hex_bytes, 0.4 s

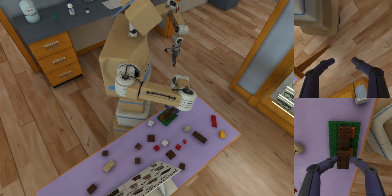R 194 1086 703, 1 100 0, -69 0 72, 25, tips 0 -20 145, 0 21 146. L 242 1054 1155, 0 100 0, 1 0 100, 43, tips 0 31 146, 0 -29 147. Base. Camera 1861, 2 80 60, 100 -2 0

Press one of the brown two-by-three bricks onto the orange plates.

807800877800800800EC5800800800800800800800800800800800800A6C800800800800800800800800800
